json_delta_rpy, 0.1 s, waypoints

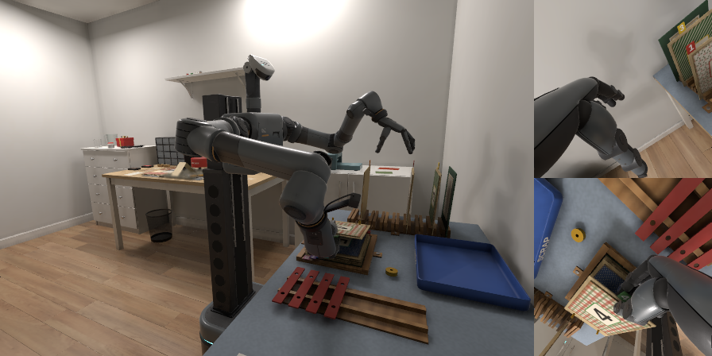R 501 -414 79, -2 98 -17, 4 -17 -98, 0, tips 17 39 123, 24 55 124, 6 54 124, -13 42 57. L 598 154 233, 0 0 -100, -100 0 0, 96, tips 17 13 122, 29 -106 123, 6 -107 125, -18 -107 121. Base. Camera 655 -1051 348, -46 87 -19, 89 46 -3

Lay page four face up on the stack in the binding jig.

{"right": {"position": {"x": -0.9, "y": 1.6, "z": -4.1}, "rotation": {"roll": -1.3, "pitch": 0.0, "yaw": 0.0}, "thumb": {"thumb_x": 3.8, "thumb_y": 23.7, "thumb_z": -10.5}, "index": {"index_x": -1.0, "index_y": -12.9, "index_z": -5.9}, "middle": {"middle_x": 0.0, "middle_y": -10.4, "middle_z": -5.8}, "ring": {"ring_x": 0.2, "ring_y": -0.8, "ring_z": 0.4}}, "left": {"position": {"x": 0.2, "y": 1.2, "z": -0.4}}}
